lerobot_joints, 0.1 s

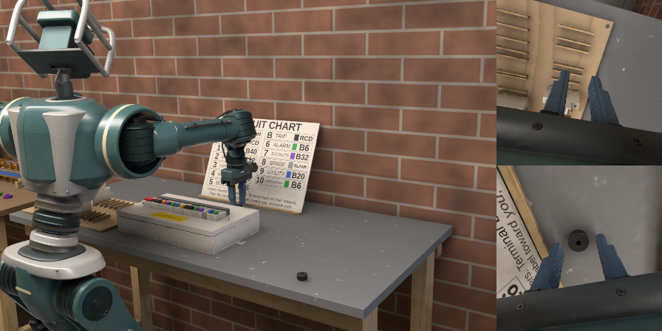R joints 90 17 -111 63 -80 72 -47, 572 -120 16, 0 0 -100, -100 -1 0, 42. L joints 105 84 -101 108 -87 94 -66, 380 435 142, -1 0 -100, 100 1 -1, 26. Torso joints 412. Base. Camera -883 -1242 569, 78 58 -23, 59 -81 -3
{"right_j1.pos": 90.5, "right_j2.pos": 17.3, "right_j3.pos": -110.9, "right_j4.pos": 62.6, "right_j5.pos": -79.5, "right_j6.pos": 72.0, "right_j7.pos": -46.8, "right_grip.pos": 38, "left_j1.pos": 105.5, "left_j2.pos": 84.5, "left_j3.pos": -100.6, "left_j4.pos": 108.0, "left_j5.pos": -87.0, "left_j6.pos": 94.4, "left_j7.pos": -66.0, "left_grip.pos": 23, "t1.pos": 412.4, "forward.pos": 0.0, "left.pos": 0.0, "turn_left.pos": 0.0}

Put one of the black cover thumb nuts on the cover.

{"right_j1.pos": 90.0, "right_j2.pos": 17.5, "right_j3.pos": -110.9, "right_j4.pos": 62.7, "right_j5.pos": -79.8, "right_j6.pos": 71.1, "right_j7.pos": -46.8, "right_grip.pos": 14, "left_j1.pos": 105.5, "left_j2.pos": 84.5, "left_j3.pos": -100.7, "left_j4.pos": 108.0, "left_j5.pos": -87.0, "left_j6.pos": 94.4, "left_j7.pos": -66.0, "left_grip.pos": 23, "t1.pos": 412.4, "forward.pos": -0.1, "left.pos": -0.2, "turn_left.pos": 0.0}
